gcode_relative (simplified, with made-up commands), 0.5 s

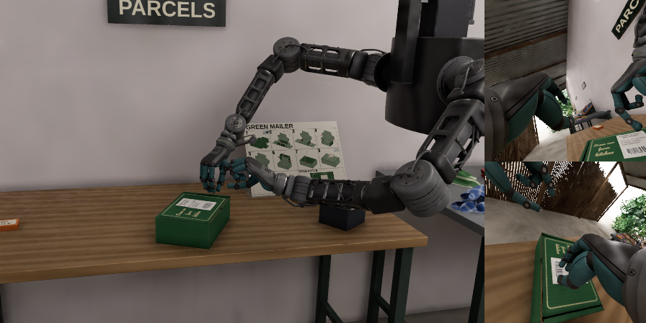R 616 -189 131, 7 14 -99, 79 60 14, 16, tips 15 29 124, 24 60 126, 6 60 125, -10 40 66. L 605 -39 208, 82 -42 -40, -44 0 -90, 19, tips 15 -23 124, 15 -70 125, 6 -44 74, -10 -41 66. Base. Camera 885 1236 597, -24 -94 -25, -97 24 3

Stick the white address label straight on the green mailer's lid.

T1 G91 G1 X0.4 Y2.3 Z-31.7 A-0.4 B0.4 C-0.6 S0.0
T1 M100 (thumb) -0.4 5.7 0.0
T1 M100 (index) 0.1 -7.1 0.2
T1 M100 (middle) 0.0 -7.6 0.1
T2 G91 G1 X0.0 Y0.0 Z0.0 A0.0 B0.0 C0.0 S19.3
